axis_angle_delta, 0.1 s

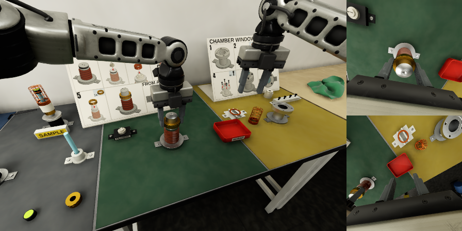R 567 -199 182, 0 0 -100, 0 -100 0, 46. L 499 42 95, 0 0 -100, 37 -93 0, 53. Base. Head 5 37. Camera 127 7 394, 80 6 -60, 8 -100 0

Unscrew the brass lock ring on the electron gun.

right position: 0.0 0.0 0.1; rotation: -0.05 -0.95 0.31 0.1
left position: 0.0 0.1 0.2; rotation: 0.00 0.00 1.00 26.5; gripper: 4.2
base: 0.0 0.0 0.0
head: -0.1 -0.1
